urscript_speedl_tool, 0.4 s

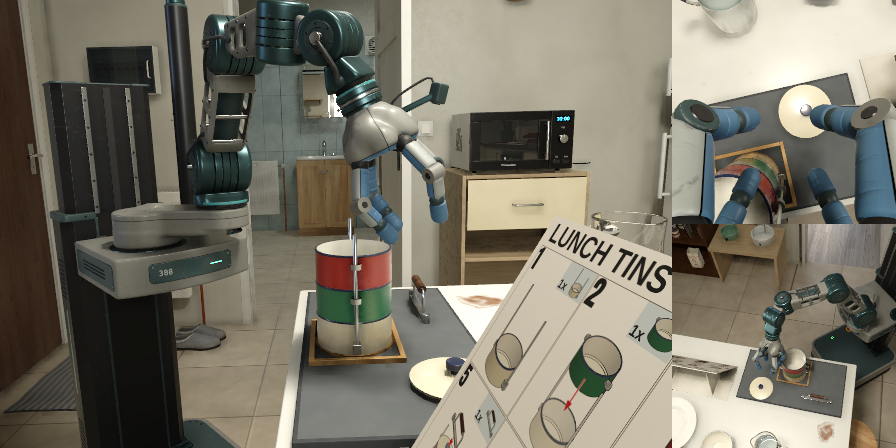R 104 116 687, 41 91 -6, -77 31 -56, 73, tips 0 -43 158, 46 0 158, 0 48 158, -48 0 158. Camera 349, 0 18 98, 100 3 0

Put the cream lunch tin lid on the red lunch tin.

speedl(in_tool([0.083, 0.027, 0.156, -0.18, -0.08, 0.28]), a=5)
rq_move(172)
set_thumb([0.000, 0.010, -0.001])
set_index([-0.015, 0.000, -0.001])
set_middle([0.000, -0.018, 0.000])
set_ring([0.019, 0.000, 0.000])
